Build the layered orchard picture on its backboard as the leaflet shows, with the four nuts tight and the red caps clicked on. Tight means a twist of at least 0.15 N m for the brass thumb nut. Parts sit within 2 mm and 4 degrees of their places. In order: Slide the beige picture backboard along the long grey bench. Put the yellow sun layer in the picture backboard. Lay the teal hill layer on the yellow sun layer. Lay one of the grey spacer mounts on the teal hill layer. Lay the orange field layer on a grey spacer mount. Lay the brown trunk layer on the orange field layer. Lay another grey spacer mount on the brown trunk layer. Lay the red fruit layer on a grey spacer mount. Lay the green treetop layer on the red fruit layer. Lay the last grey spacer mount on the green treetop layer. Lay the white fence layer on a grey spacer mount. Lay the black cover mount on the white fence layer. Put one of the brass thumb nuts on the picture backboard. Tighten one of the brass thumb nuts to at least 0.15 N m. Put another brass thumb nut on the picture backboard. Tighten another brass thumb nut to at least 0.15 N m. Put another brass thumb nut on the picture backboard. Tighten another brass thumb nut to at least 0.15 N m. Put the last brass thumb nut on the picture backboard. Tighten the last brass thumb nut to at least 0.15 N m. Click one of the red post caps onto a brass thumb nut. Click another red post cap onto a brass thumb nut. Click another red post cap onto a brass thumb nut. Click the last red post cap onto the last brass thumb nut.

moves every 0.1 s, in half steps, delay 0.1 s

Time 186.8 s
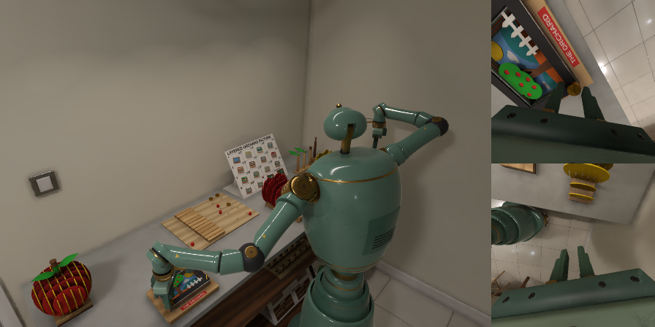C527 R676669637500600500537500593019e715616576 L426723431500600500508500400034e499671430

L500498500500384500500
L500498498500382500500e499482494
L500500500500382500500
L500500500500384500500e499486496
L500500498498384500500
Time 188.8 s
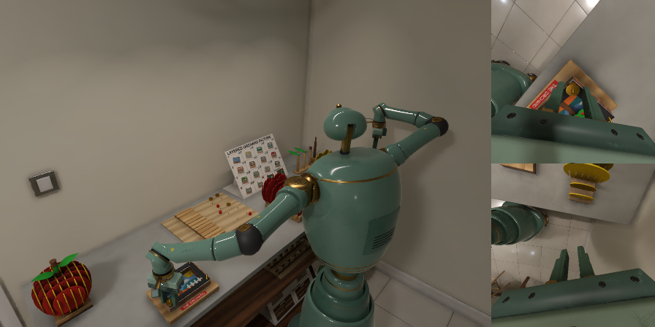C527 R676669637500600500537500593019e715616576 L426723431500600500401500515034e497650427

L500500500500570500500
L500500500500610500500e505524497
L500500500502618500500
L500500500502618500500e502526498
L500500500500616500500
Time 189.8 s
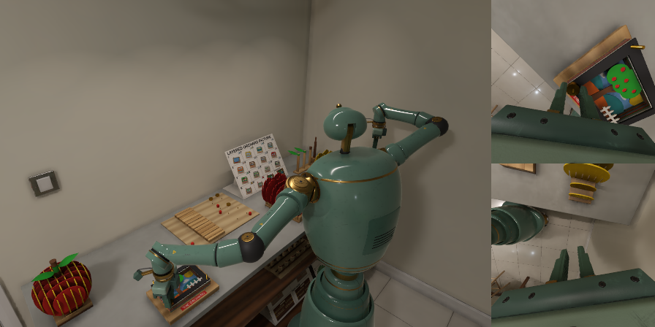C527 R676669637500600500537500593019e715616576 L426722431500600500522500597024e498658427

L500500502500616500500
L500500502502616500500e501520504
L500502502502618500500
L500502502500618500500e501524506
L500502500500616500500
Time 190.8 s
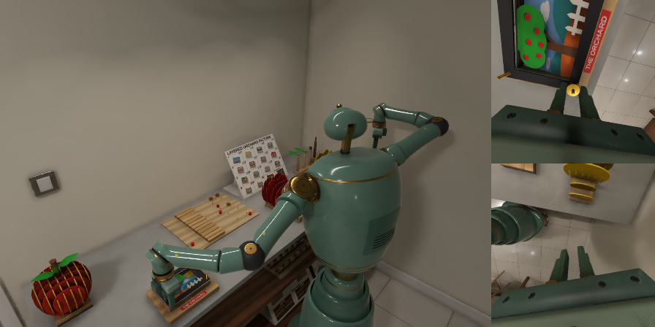C527 R676669637500600500537500593019e715616576 L426722431500600500553500416024e499670430

L500500502500616500500e500520508
L500500502502618500500
L500500502502610500500
L500500502502568500500e499512506
hold
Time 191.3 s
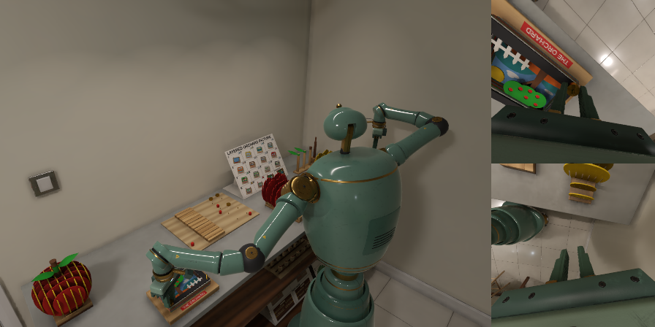C527 R676669637500600500537500593019e715616576 L427723430500600499460500408022e499673431

L500500500500498500500
hold
L500500500500498500500
hold
hold
L500500500500450500512
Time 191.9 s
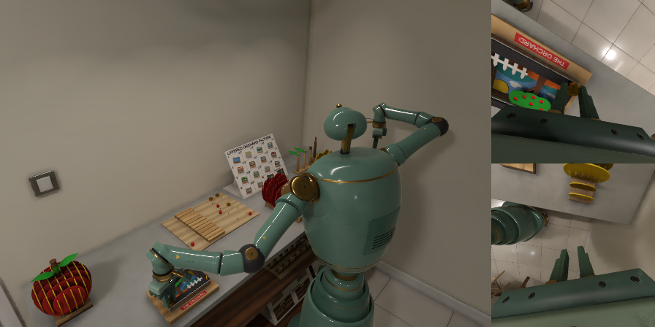C527 R676669637500600500537500593019e715616576 L427723430500600499452500412022e499674431

L500500500500402500500
L500500500500388500500e501486494
L500498500498386502500
L500498500498386502500e501488494
L500498500500386500500
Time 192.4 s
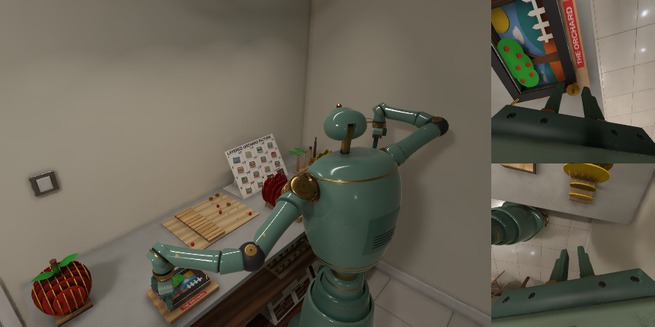C527 R676669637500600500537500593019e715616576 L426723430500600499540499408034e499670430

L500500500500386500500
L500500498500402502466e501488494
L502498498500480500500
L502498500500564500500
L502498500500600500500e499520506
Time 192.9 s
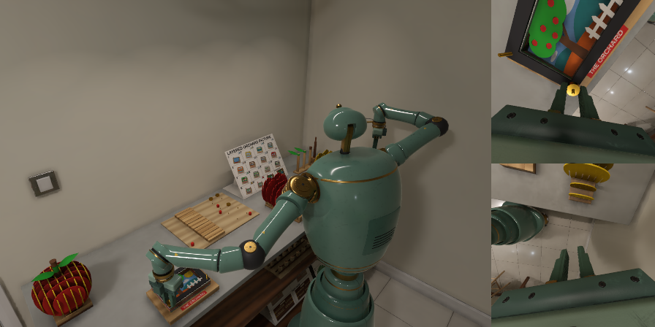C527 R676669637500600500537500593019e715616576 L426723430500600499585500447022e499667429

L502498500500608498500
L500498500500608498500
L500498500500600500500e499514506
L500498500500564500500
hold
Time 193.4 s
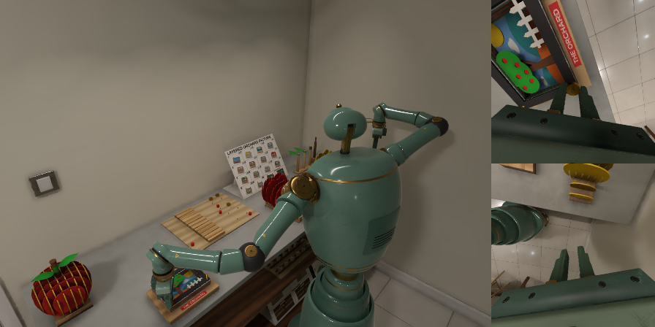C527 R676669637500600500537500593019e715616576 L426723430500600499505499400024e499671430

hold
L502500500500502500500
hold
L502500500500502500510
hold
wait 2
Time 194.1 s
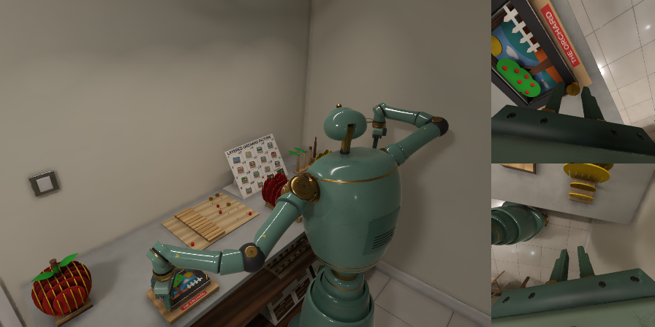C527 R676669637500600500537500593019e715616576 L426723431500600499503499400034e499672430

L500494498
L500472498502500500500
L501448504502498500500
L506436530
L512436558e500476492
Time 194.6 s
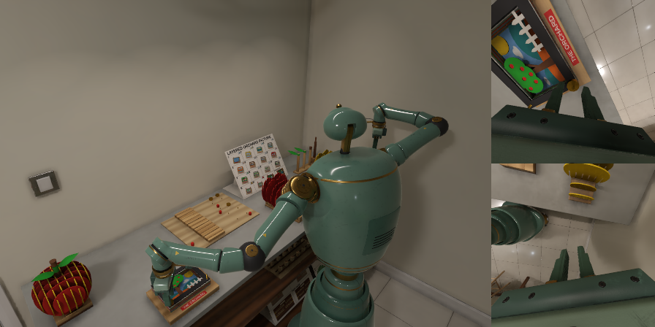C527 R676669637500600500537500593019e715616576 L427717431500600500503500400034e499669429

L519460584e501484494
L524488599500498498500e498488498
L527500606e491486502
L526500608e489488506
L526500608502498498500e479486512
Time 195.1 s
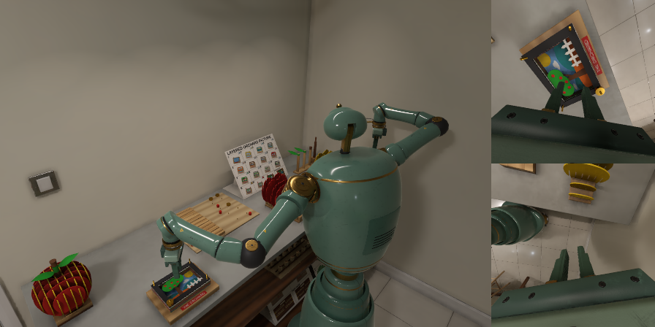C527 R676669637500600500537500593019e715616576 L432708453500600499504499400034e499664428

L526500608e474480515
L526500608e469482522
L526500608e463482529
L526500608500498500500e458478536
L526500608e454478543
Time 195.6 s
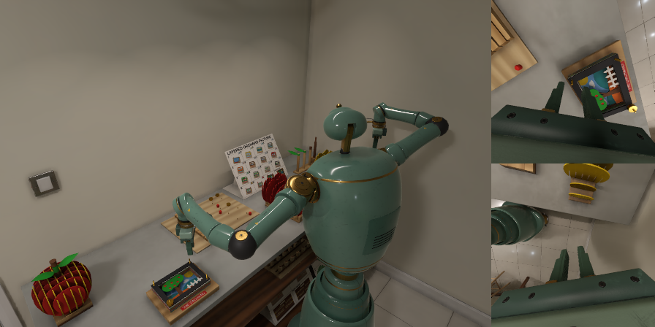C527 R676669637500600500537500593019e715616576 L439708483500600500505500400034e491659433

L524500607502498498500
L524500607
L527500606502498500500
L526498608
L526498608
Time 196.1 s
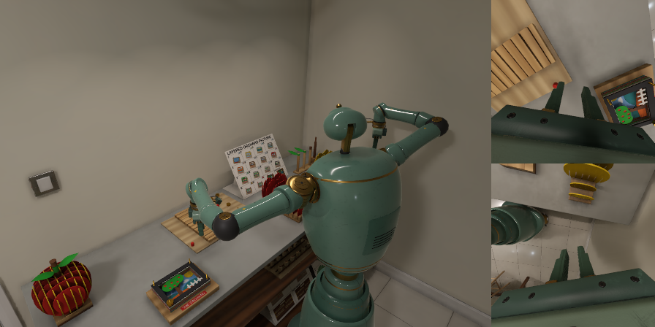C527 R676669637500600500537500593019e715616576 L447708515500600499507499400034e476650452

L524498607502498500500
L524500607
L524498607
L526498608502498500500e479470600
L526498608
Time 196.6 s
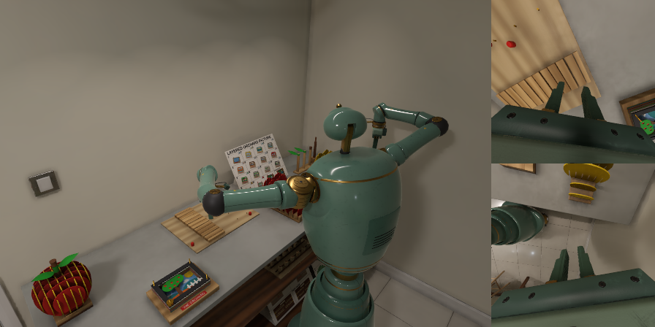C527 R676669637500600500537500593019e715616576 L454708544500600500508500400034e467642477

L524498607502498500500
L524498607
L524498607
L524498609502498500500
L526500608
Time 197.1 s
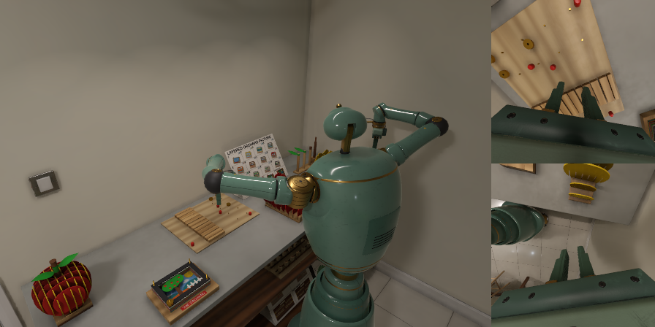C527 R676669637500600500537500593019e715616576 L461708574501600499509499400034e468639506

L525504605e534500603
L521518592
L517532575502498502500
L511540553
L505544534
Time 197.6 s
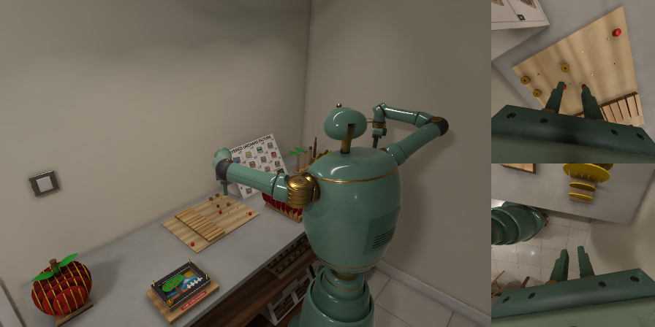C527 R676669637500600500537500593019e715616576 L467713598501600499511499401034e477643530

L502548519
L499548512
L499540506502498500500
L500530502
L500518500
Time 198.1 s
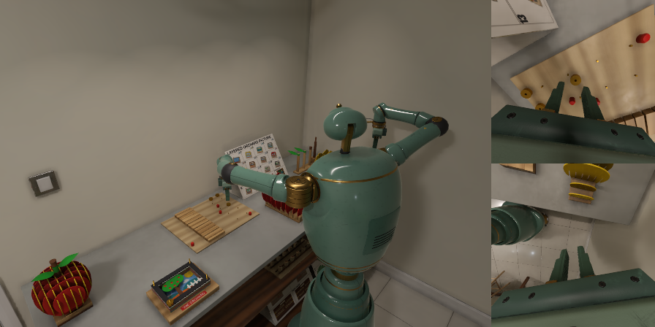C527 R676669637500600500537500593019e715616576 L467726602501600499512499401034e480651534

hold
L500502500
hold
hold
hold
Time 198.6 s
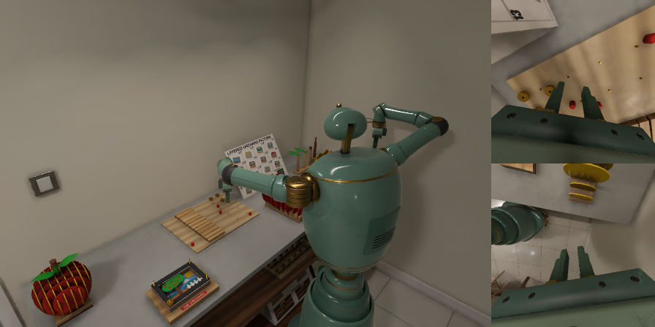C527 R676669637500600500537500593019e715616576 L467728603500600500512500401034e480652534

L500476498500508502500
L498448498501518504500e491462492
L498424502500526508500
L492414509500532508500
L473434531500536508500
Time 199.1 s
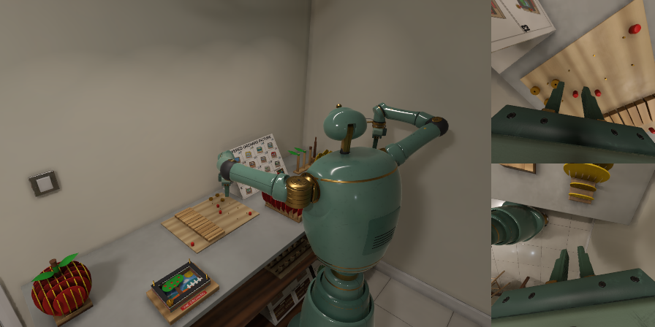C527 R676669637500600500537500593019e715616576 L467715603496600501496500400034e479645533

L455470550500536508500
L462506545500536508500
L475532530502536509500
L487542514504536511500
L495548505506534509500
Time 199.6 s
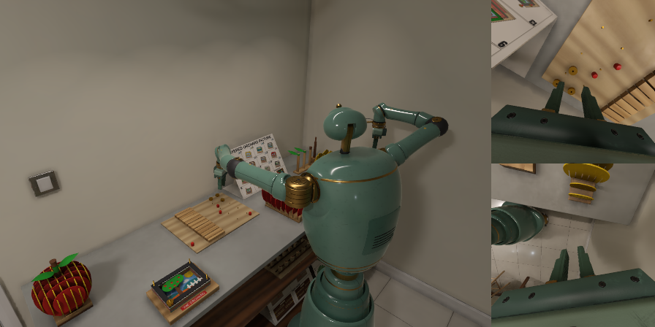C527 R676669637500600500537500593019e715616576 L458714613488599505459499409034e485649541

L498550502505528507500
L500548500503520505500
L500538498504512503500
L500528498e500508500
L500518498
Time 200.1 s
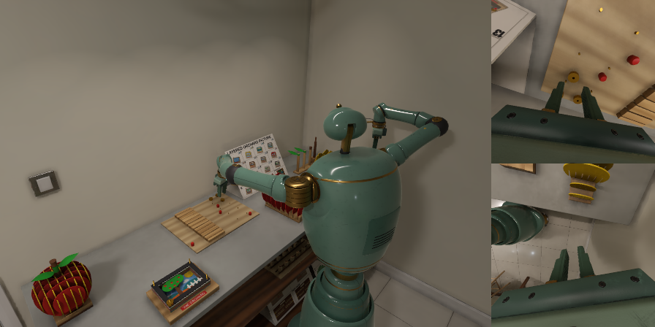C527 R676669637500600500537500593019e715616576 L458726613486599510445500417034e484654539

L500508500
hold
L500500500
hold
hold
L500514500
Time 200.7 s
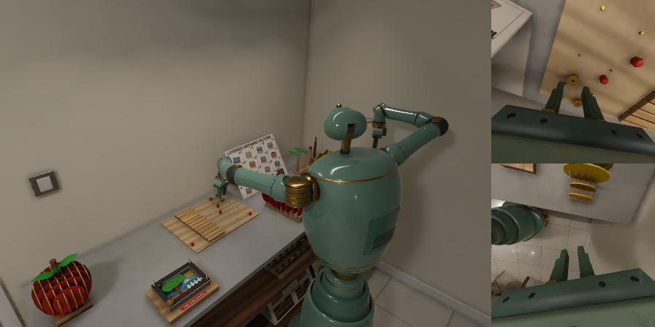C527 R676669637500600500537500593019e715616576 L458727613486598510445500417034e484655540

L500528500
L502530500
L502524500
L500514500
hold
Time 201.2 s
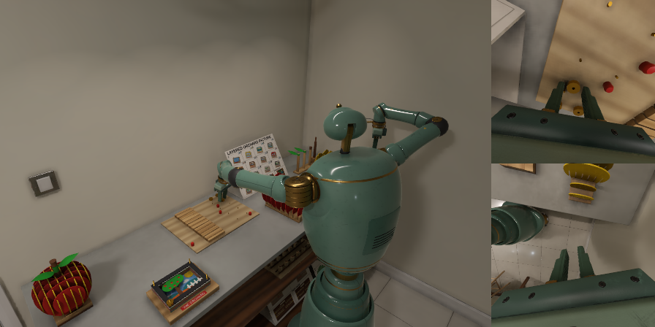C527 R676669637500600500537500593019e715616576 L458734613486598510445500417034e486659541

hold
L500500498500500500466
hold
hold
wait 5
L502474498
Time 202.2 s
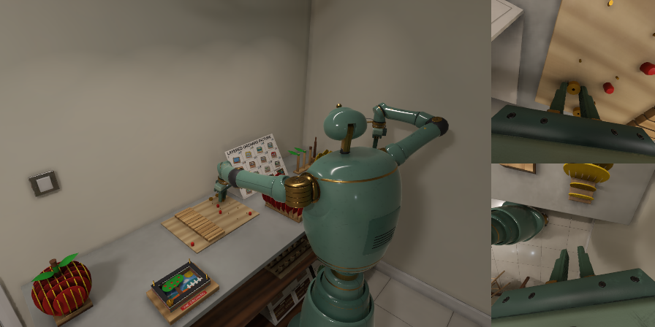C527 R676669637500600500537500593019e715616576 L458734613486598510445501417024e486659541

L504444499498496502500
L502416498498478502500
L501402494500456500500e493438496
L492408470500432500500e485432483
L482426441500412498500e476440470
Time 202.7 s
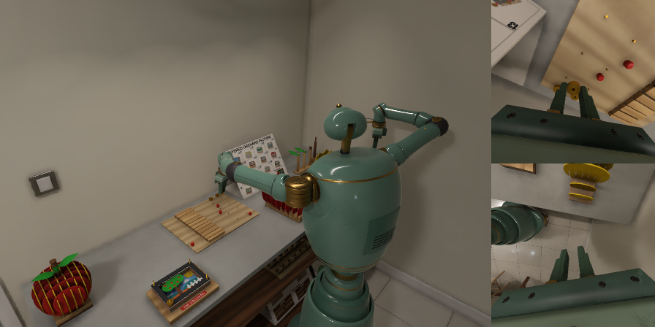C527 R676669637500600500537500593019e715616576 L458718613483598507460500408024e484649539

L475456417500402498500e469452455
L470484400498400500500
L467496393498400500500
L467498395498400500500
L469500393498400498500
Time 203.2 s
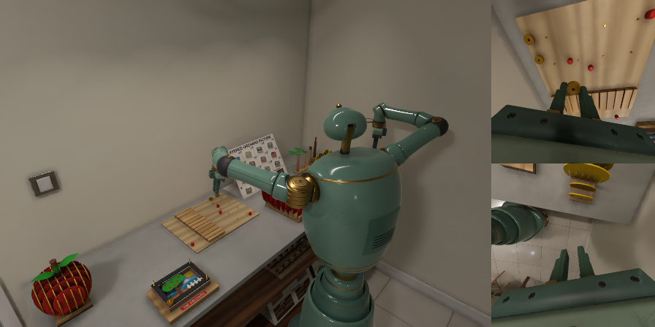C527 R676669637500600500537500593019e715616576 L452708590484598493546501411024e475637525

L469500393498400498500e472500427
L467498395498400500500e475506423
L467498395498400500500e478512420
L469500395498400500500e482512419
L469500395500400500500e488512412
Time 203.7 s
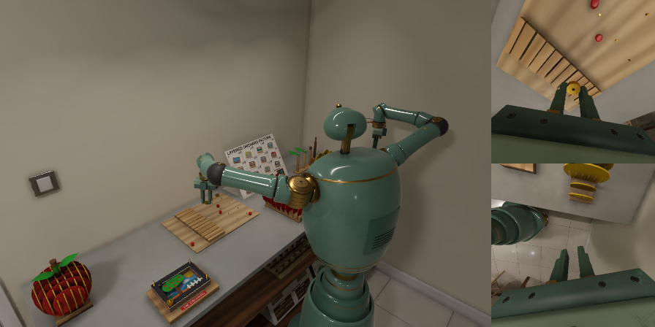C527 R676669637500600500537500593019e715616576 L442708559499599483600500495024e467637500

L469498393500400500500e492514410
L467498393498400500500e498518414
L468500397498400500500e504522415
L468500397500402500500e508518414
L468498397500402500500
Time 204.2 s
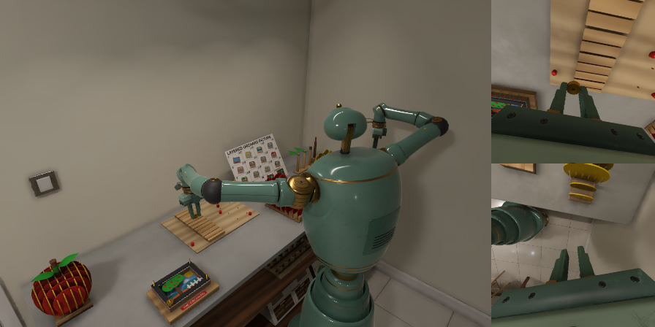C527 R676669637500600500537500593019e715616576 L434707533512598488568500573024e467641480

L468498397500402500500
L468500397498402500500
L468500397498402500500
L468500399500402502500
L468500397500402502500
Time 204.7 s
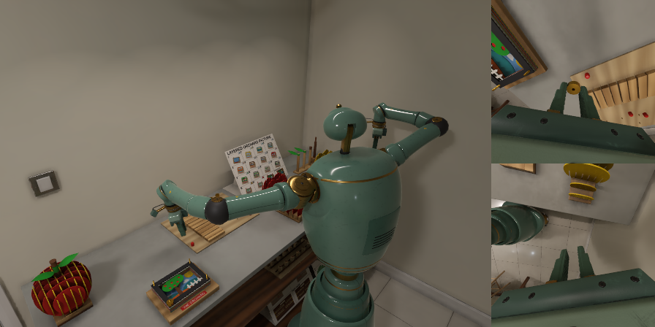C527 R676669637500600500537500593019e715616576 L424707502517598505471500596024e474649454

L468498397500402500500
L468498397498402500500e529526457
L468500399498404500500e528522463
L468500399500404502500e525516467
L466500397498402502500e522512474
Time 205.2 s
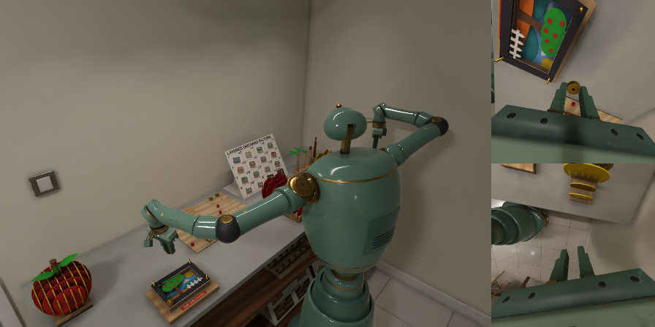C527 R676669637500600500537500593019e715616576 L416707476508598516409500542024e481654444

L466500401498404502500e516508483
L469504412498422502500
L476510428500446502500
L486520458498472502500
L493524486498492502500
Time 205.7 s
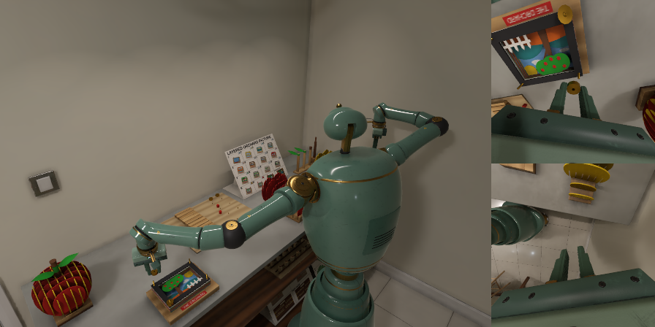C527 R676669637500600500537500593019e715616576 L408709451494598517406500465024e484656440

L496516499
L500506500
L502502500
hold
L500500500
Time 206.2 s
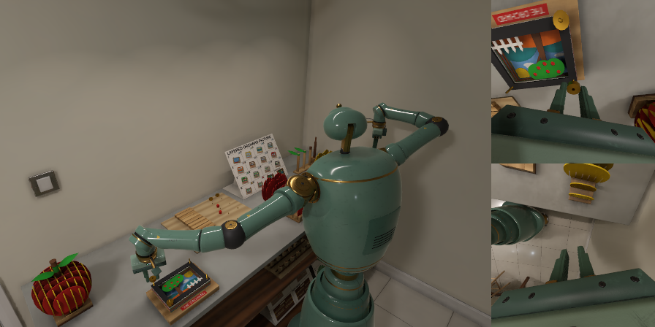C527 R676669637500600500537500593019e715616576 L408713449493599516408500462024e484656440

hold
hold
L494506509
L490512518
L490512518
L493512513
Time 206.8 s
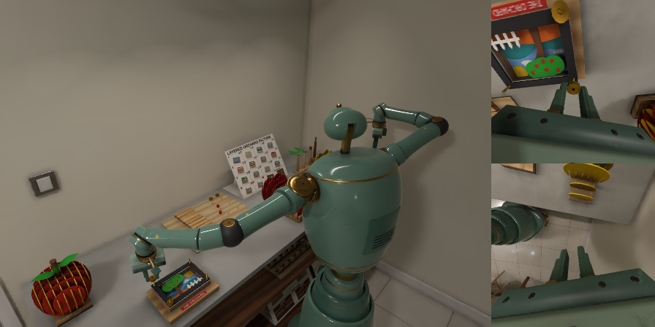C527 R676669637500600500537500593019e715616576 L406715452493599516407500462024e482655442

L497512505
L500510502
hold
hold
hold
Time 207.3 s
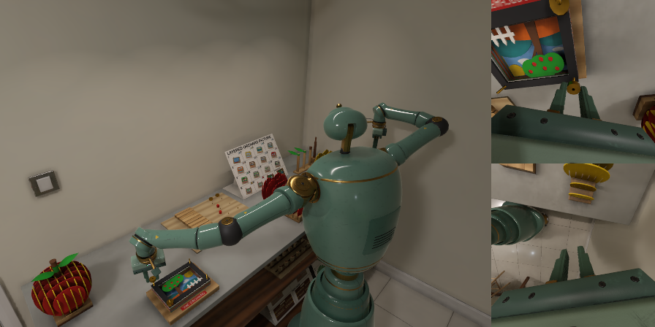C527 R676669637500600500537500593019e715616576 L406717453493599516408500462024e482655443

hold
L500508498
L500518498
L500520500
L500518500500500500510
L500510500
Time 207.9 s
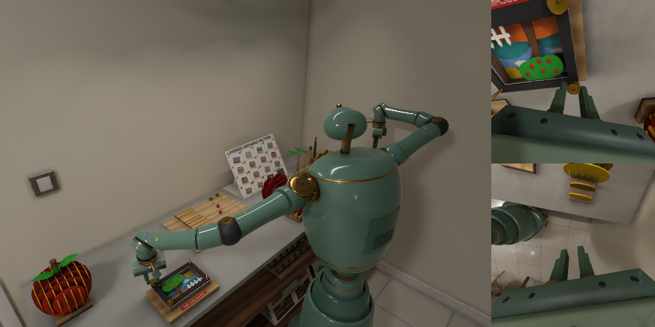C527 R676669637500600500537500593019e715616576 L406721453493599516407500462029e481656444

L500502498498500500500
L501500496491500496500
L501500496481500492500
L501500496479500492500
L503500496481508494466
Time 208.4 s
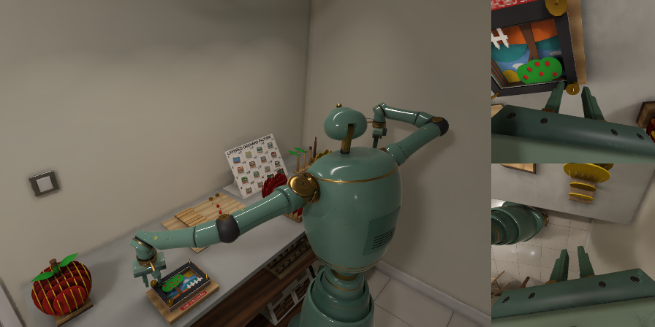C527 R676669637500600500537500593019e715616576 L406722452496600509408500462034e479654446

L503500496488546498500
L500500498496588499500
L500500498498608498500
L500500498500610500500
L500500498500610500500
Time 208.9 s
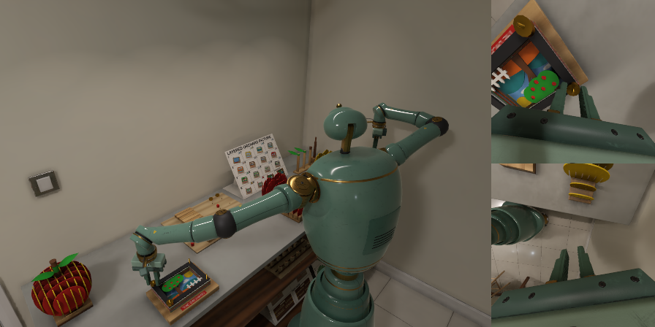C527 R676669637500600500537500593019e715616576 L406722452500600500404500528024e477652449

L500500498500610498500
L498500498500612500500
L498500498500612500500
L498500500498610500500
L498500500498610500500
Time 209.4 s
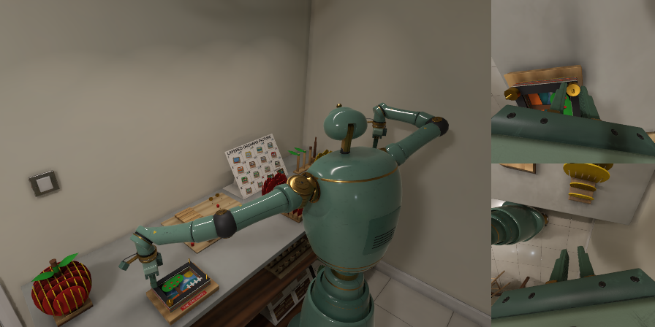C527 R676669637500600500537500593019e715616576 L406722452500600500468500595024e477652449

L498500500500610500500
L498500500500610500500
L498500500500612500500
L498500500500612500500
L500500500500610500500
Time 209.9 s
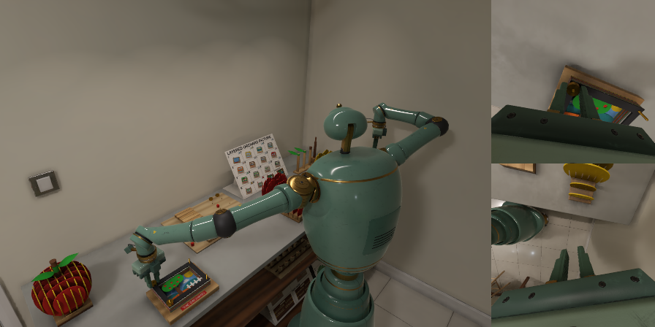C527 R676669637500600500537500593019e715616576 L406722451500600500567500574024e477652449

L500500500500610500500
L500498500500610500500
L500498500500610500500
L500498500500612500500
L500498500500612500500
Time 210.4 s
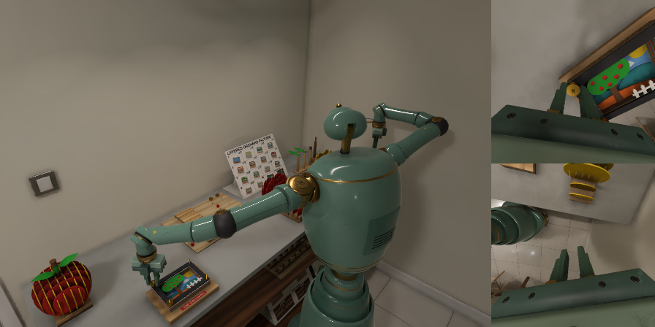C527 R676669637500600500537500593019e715616576 L406722451499600500598500478024e477652449

L500498500498610498500
L502498500498610498500
L502498500500612500500
L502498500500612500500
L502498500500610500500
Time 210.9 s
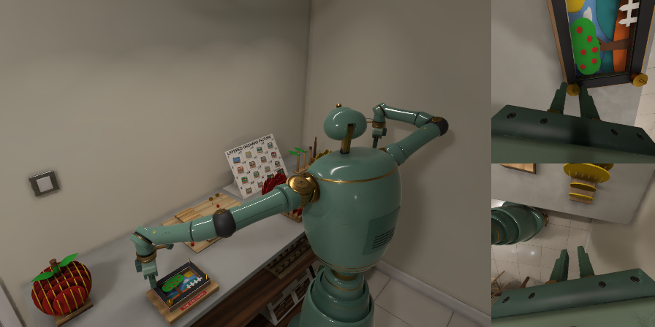C527 R676669637500600500537500593019e715616576 L406722452500600500528500404024e477652449

L502498500500602498500
L502498500500564498500
L502498498500522500500
L502498498500504500500
hold
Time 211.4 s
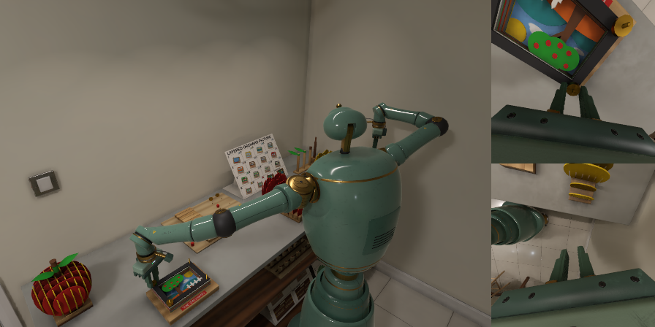C527 R676669637500600500537500593019e715616576 L406722452500600500459500409024e477652449

hold
L502498498500450500510
L502498498500400500500e500504500
L500498500500384500500
L500498502500382500500
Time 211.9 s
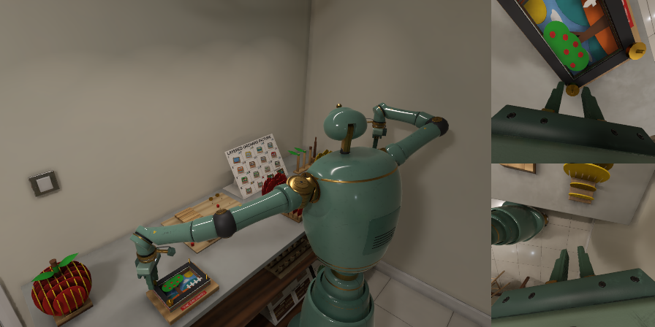C527 R676669637500600500537500593019e715616576 L406722451500600500506500400034e477652449

L500500500500382500500
L500500500500384500500
L500498500500384502500
L500498500500384502500
L500498498500384500500
